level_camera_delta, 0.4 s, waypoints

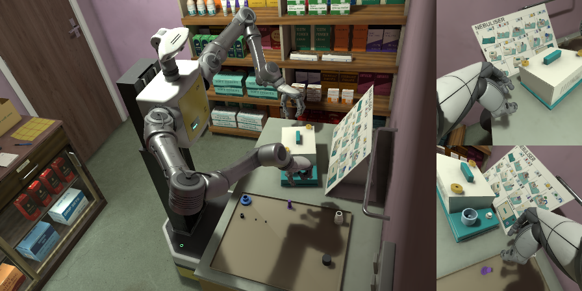R 130 1041 947, 0 100 0, 91 0 40, 25, tips 14 23 134, 16 79 135, 7 47 80, -11 43 71. L 172 1058 1388, -5 93 -37, -91 11 41, 31, tips 15 -27 134, 26 -74 135, 7 -74 135, -11 -44 71. Base. Camera 1168, -12 65 75, 98 18 0

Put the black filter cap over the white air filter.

R523517345500500500501t500500500i500500500m500500500r500500500 L500500500t500500500i500500500r500500500 B500500500
